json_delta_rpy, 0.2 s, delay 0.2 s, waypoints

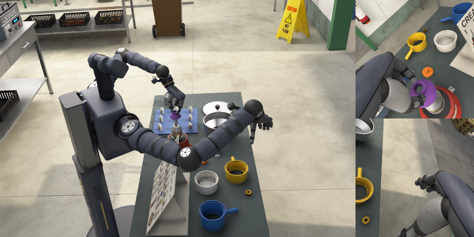R 537 -481 364, 0 1 -100, 87 50 0, 96, tips 15 -12 123, 21 106 124, 4 106 125, -13 107 122, -28 104 102. L 409 34 261, -22 -13 -97, -48 88 -1, 12, tips 15 -27 124, 15 -64 126, 7 -44 65, -10 -42 57, -21 -41 52. Base. Camera -337 -1480 1336, 37 74 -55, 87 -49 -7

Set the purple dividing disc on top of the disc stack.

{"right": {"position": {"x": 0.2, "y": 1.3, "z": 0.4}, "rotation": {"roll": -0.1, "pitch": 0.0, "yaw": 0.0}, "thumb": {"thumb_x": -0.1, "thumb_y": 0.1, "thumb_z": 0.0}, "index": {"index_x": 0.0, "index_y": -0.1, "index_z": 0.0}, "ring": {"ring_x": 0.0, "ring_y": -0.1, "ring_z": 0.0}}, "left": {"position": {"x": -1.8, "y": -3.3, "z": -17.1}, "rotation": {"roll": -0.4, "pitch": 0.1, "yaw": 0.1}, "grip": 0.00, "thumb": {"thumb_x": -0.2, "thumb_y": -3.4, "thumb_z": -1.2}, "index": {"index_x": 0.0, "index_y": 3.0, "index_z": -1.0}, "middle": {"middle_x": 0.0, "middle_y": 1.1, "middle_z": 4.8}, "ring": {"ring_x": 0.0, "ring_y": 1.3, "ring_z": 4.0}, "little": {"little_x": 0.0, "little_y": 1.0, "little_z": 3.0}}, "base": {"forward": 0.0, "left": 0.0, "turn_left": 0.1}}
